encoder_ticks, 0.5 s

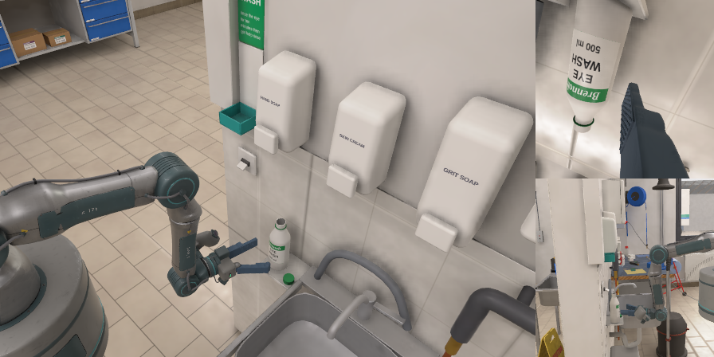R joints -82 94 94 5 -99 1, 144 629 949, 23 97 1, -97 23 1, 90. Torso joints 469. Camera 748 12 1950, -51 57 -64, 73 68 2
1119,3120,3115,2104,927,2060,90,469

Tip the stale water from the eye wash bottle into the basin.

1124,3108,3097,2098,957,2057,90,469
